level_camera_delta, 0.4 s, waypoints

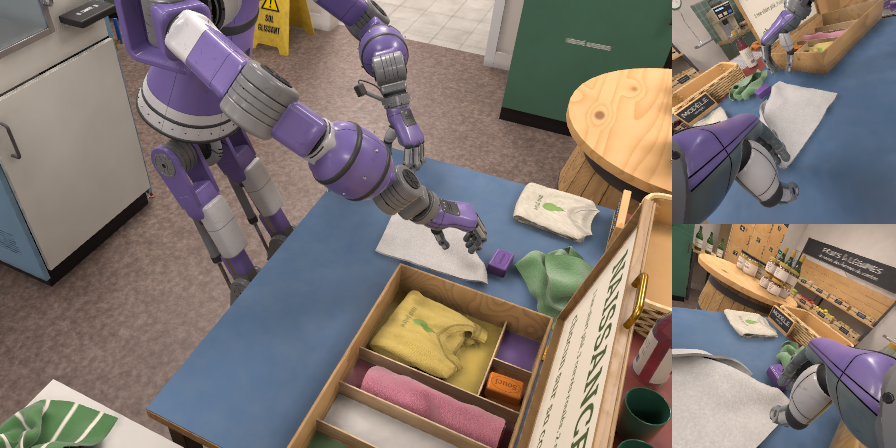R 244 819 872, 18 97 13, 98 -20 9, 29, tips 15 25 124, 21 69 125, 4 69 125, -13 69 122. L 143 834 1144, -17 98 -3, -62 -8 78, 32, tips 15 -24 124, 21 -70 125, 4 -73 125, -12 -74 122. Base. Camera 1699, 0 66 75, 100 0 0

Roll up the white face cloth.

R443486529504526505501t500499500i500500500m500500500r500501500 L511495492493480493502t500502500i500498500m500502499r500502500 B500500500
